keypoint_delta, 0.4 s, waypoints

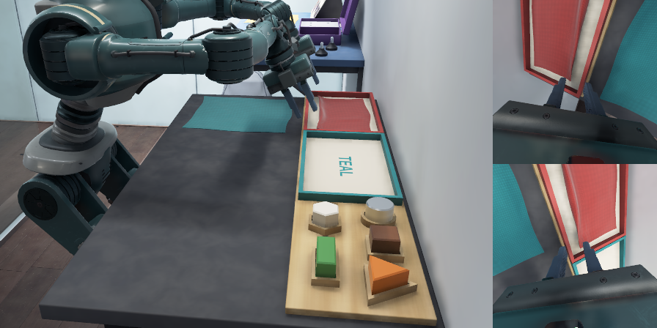R 139 419 1186, 45 89 -6, 88 -46 -13, 31. L 169 419 1406, 45 89 -6, -88 45 12, 35. Base. Camera 482, 0 43 90, 100 1 0

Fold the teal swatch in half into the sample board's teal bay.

R390477508388506515416547509 L403478558390504516412549511 B500500500
